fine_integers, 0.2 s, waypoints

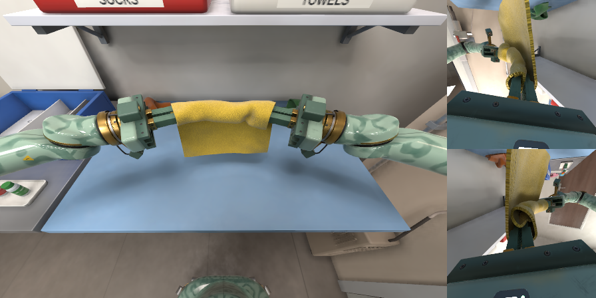R 489 -88 1023, 37 93 0, -90 36 -24, 4. L 483 91 1025, 36 -93 0, 91 35 24, 5. Base. Head 0 50. Camera 206 0 1229, 64 0 -77, 0 -100 0
48926,-8801,102253,-10659,12212,7472,407,48341,9088,102491,10721,12133,-7532,532,0,0,0,-6,8727

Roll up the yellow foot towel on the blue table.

48854,-8827,102212,-12335,9919,4655,0,48430,9092,102393,12469,9856,-4704,0,14,-34,-1,-6,8629
